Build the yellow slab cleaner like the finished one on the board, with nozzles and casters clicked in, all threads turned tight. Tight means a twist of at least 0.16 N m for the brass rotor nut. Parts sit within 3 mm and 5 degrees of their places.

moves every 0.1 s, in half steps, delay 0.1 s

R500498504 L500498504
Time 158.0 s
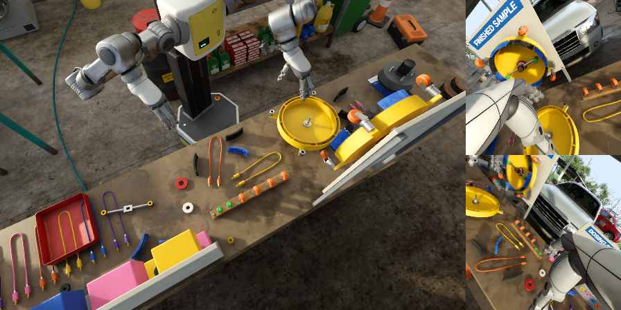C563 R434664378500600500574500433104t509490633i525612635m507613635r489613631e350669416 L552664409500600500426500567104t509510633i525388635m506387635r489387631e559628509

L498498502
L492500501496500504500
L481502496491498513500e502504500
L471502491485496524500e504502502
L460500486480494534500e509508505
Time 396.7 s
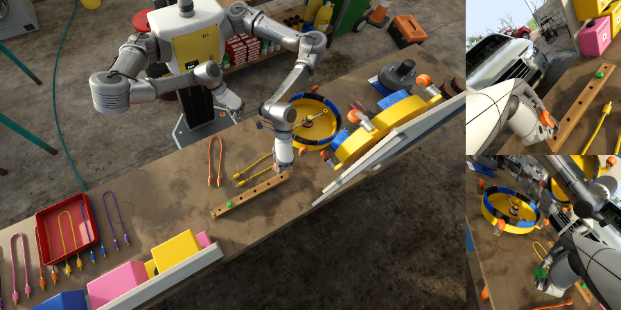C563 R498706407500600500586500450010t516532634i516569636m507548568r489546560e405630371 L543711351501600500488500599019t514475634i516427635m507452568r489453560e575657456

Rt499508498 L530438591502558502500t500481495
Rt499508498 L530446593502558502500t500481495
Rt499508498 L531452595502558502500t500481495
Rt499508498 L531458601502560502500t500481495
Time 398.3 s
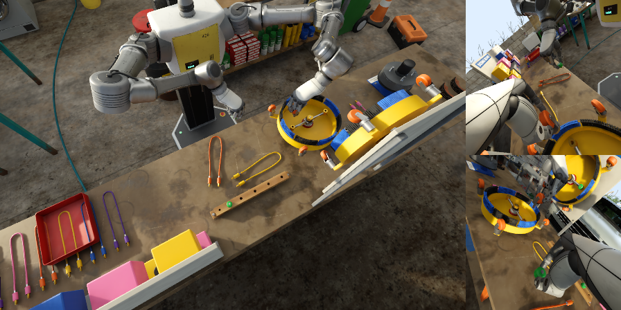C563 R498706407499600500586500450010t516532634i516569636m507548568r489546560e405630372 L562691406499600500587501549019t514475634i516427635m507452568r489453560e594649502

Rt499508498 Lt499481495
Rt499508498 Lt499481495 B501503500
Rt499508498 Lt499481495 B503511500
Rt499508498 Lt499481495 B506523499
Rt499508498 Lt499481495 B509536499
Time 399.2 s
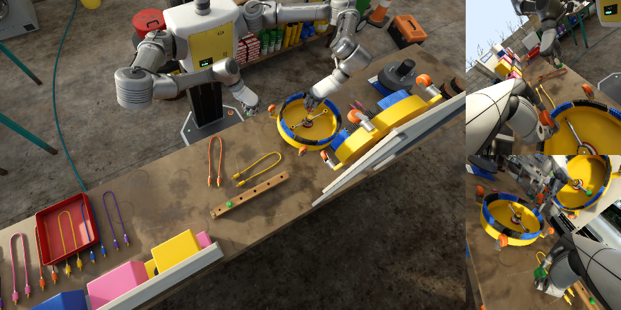C563 R518706413500600500586500449010t516532634i516569636m507548568r489546560e425630377 L582691411500600500587500549019t514475634i516427635m507452568r489453560e614649507

Rt499508498 Lt499481495 B516562499
Rt499508498 Lt499481495 B515560499
Rt499508498 Lt499481495 B514554499
Rt499508498 Lt499481495 B512546500
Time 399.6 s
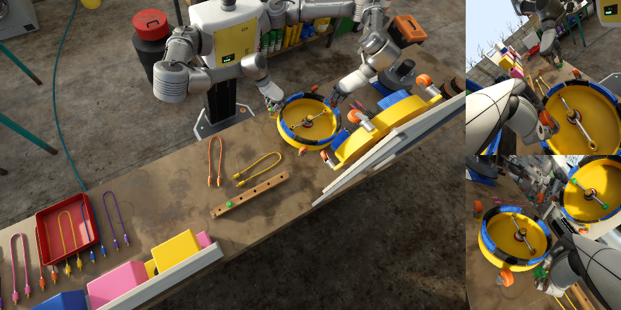C563 R544706419499600500586501449010t516532634i516569636m507548568r489546560e450630384 L608691418499600500587500549019t514475634i516427635m507452568r489453560e641649514

Rt499508498 Lt499481495 B509537500
Rt499508498 Lt499481495 B506526500
Rt499508498 Lt499481495 B503513500
Rt499508498 Lt498481495
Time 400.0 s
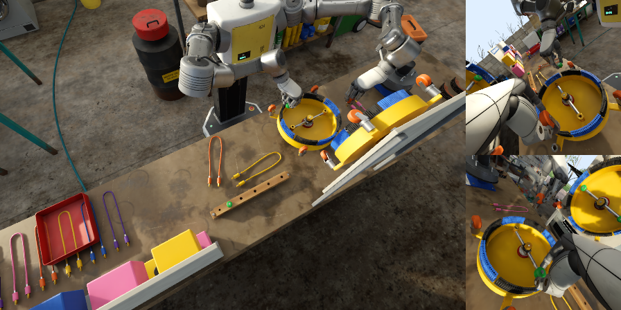C563 R561706424499600500586501449010t516532634i516569636m507548568r489546560e466630388 L625691422499600500587501549019t514475634i516427635m507452568r489453560e657648518

Rt499508498 Lt498481495
Rt499508498 Lt498481495
Rt499508498 Lt498481495
Rt499508498 Lt498481495
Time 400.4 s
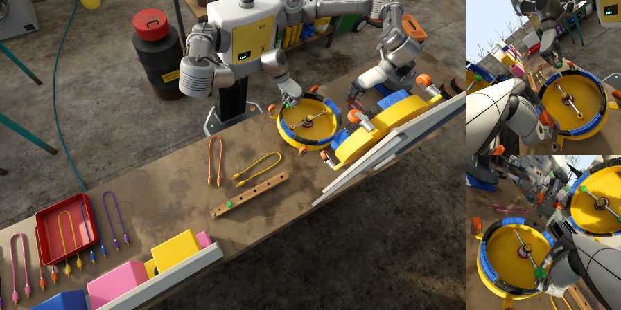C563 R561706424500600500586500449010t516532634i516569636m507548568r489546560e467630389 L625691422500600500587500549019t514475634i516427635m507452568r489453560e658649518

Rt499508498 Lt498481495
Rt499508498 Lt498481495
Rt499508498 Lt498481495
Rt499508498 Lt498481495
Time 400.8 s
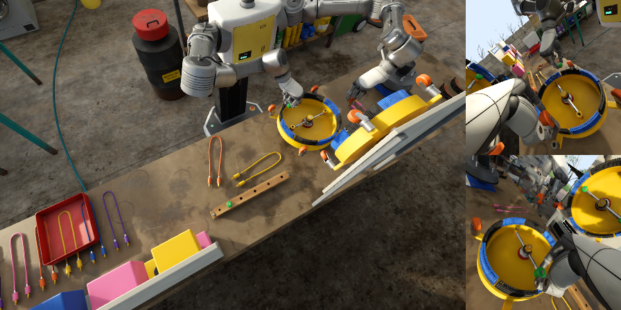C563 R562706424499600500586501449010t516532634i516569636m507548568r489546560e468630389 L626691423499600500587500549019t514475634i516427635m507452568r489453560e658649518

Rt499508498 Lt498481495
R501496494t499508498 Lt498481495
R508492479500500498500t499508498 Lt498481495
R516502460498500496500t499508498 Lt498481495
